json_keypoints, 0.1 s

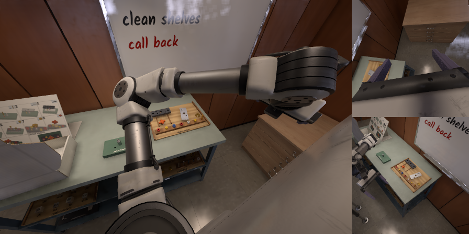R 342 -449 413, 17 -74 -65, -98 -16 -7, 110. Base. Camera 244 -40 635, 65 -35 -68, -48 -88 0
{"arm": {"points": [322.3, -361.0, 491.7, 406.4, -439.2, 418.0, 278.4, -459.7, 408.4]}, "base": [0.0, 0.0, 0.000]}

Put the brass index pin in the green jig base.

{"arm": {"points": [321.8, -361.0, 491.9, 405.9, -439.2, 418.1, 277.8, -459.8, 408.6]}, "base": [24.6, -35.7, -0.056]}
